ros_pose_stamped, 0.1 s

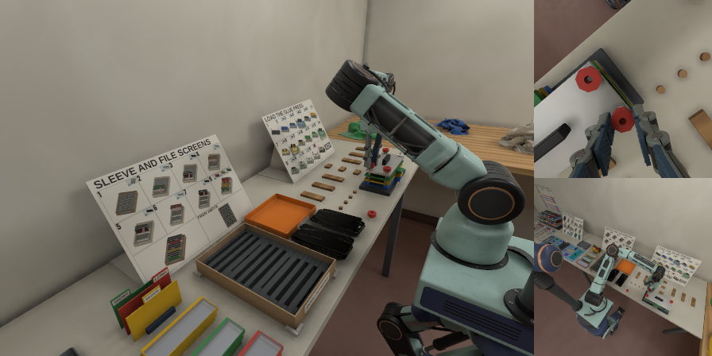R 362 -328 936, 0 0 -100, 39 92 0, 25. Base. Camera 81 680 1360, 55 -71 -44, -80 -59 -5
pose: {position: {x: 0.3619, y: -0.3283, z: 0.9363}, orientation: {x: 0.199, y: 0.980, z: -0.002, w: 0.002}}
gripper: {position: 0.0252}
base: {forward: 0.0000, left: 0.0000, turn_left: 0.000}

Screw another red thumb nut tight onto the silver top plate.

pose: {position: {x: 0.3609, y: -0.3273, z: 0.9353}, orientation: {x: 0.199, y: 0.980, z: -0.002, w: 0.002}}
gripper: {position: 0.0394}
base: {forward: 0.0000, left: 0.0001, turn_left: 0.000}
